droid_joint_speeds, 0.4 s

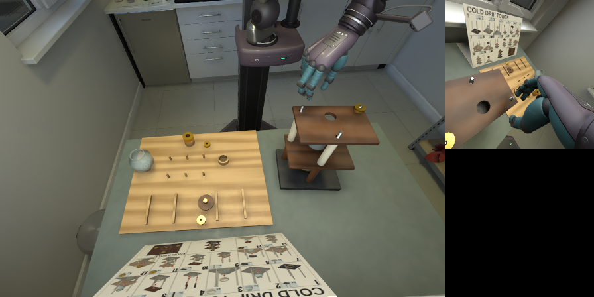R joints -42 22 -31 90 -28 65 89, 549 51 318, 0 0 -100, 43 -90 0, 40, tips 15 19 124, 24 74 125, 6 74 125, -10 40 66, -21 38 59. Torso joints 763. Base. Camera 957 -191 662, -58 -2 -82, 5 100 -5

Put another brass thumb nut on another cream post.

[0.29, -0.36, 0.01, 0.40, -0.04, -0.63, -0.81, 0.58, 0.000, 0.000, 0.000, 0.000, 0.000, 0.000, 0.000, 0.000, 0.000, 0.000, 0.000, 0.000, 0.000, 0.000, 0.000, 0.000, 0.000, 0.000, 0.000]
